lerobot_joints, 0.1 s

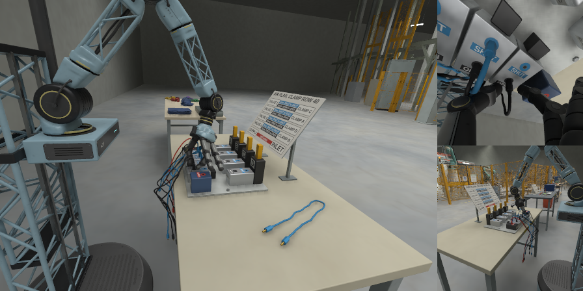R joints 3 33 10 122 -29 50 84, 522 -35 946, -29 -32 -90, 60 -79 9, 29, tips 0 -27 176, 30 122 159, 0 25 178, -30 117 164. Torso joints 552. Base. Camera 417 -839 1309, 24 92 -32, 97 -23 5
{"j1.pos": 2.9, "j2.pos": 32.8, "j3.pos": 10.1, "j4.pos": 121.5, "j5.pos": -29.1, "j6.pos": 50.3, "j7.pos": 84.0, "grip.pos": 19, "thumb_x.pos": 0.0, "thumb_y.pos": -27.5, "thumb_z.pos": 176.1, "index_x.pos": 30.3, "index_y.pos": 122.3, "index_z.pos": 159.3, "middle_x.pos": 0.0, "middle_y.pos": 24.8, "middle_z.pos": 178.1, "ring_x.pos": -30.3, "ring_y.pos": 116.8, "ring_z.pos": 163.8, "t1.pos": 552.3, "forward.pos": 0.0, "left.pos": 0.0, "turn_left.pos": 0.0}

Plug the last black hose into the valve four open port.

{"j1.pos": 2.4, "j2.pos": 32.9, "j3.pos": 9.9, "j4.pos": 121.6, "j5.pos": -29.4, "j6.pos": 50.3, "j7.pos": 84.7, "grip.pos": 20, "thumb_x.pos": 0.0, "thumb_y.pos": -28.8, "thumb_z.pos": 176.3, "index_x.pos": 30.3, "index_y.pos": 124.7, "index_z.pos": 157.1, "middle_x.pos": 0.0, "middle_y.pos": 24.2, "middle_z.pos": 178.3, "ring_x.pos": -30.3, "ring_y.pos": 122.0, "ring_z.pos": 159.4, "t1.pos": 552.2, "forward.pos": -0.1, "left.pos": 0.1, "turn_left.pos": 0.0}
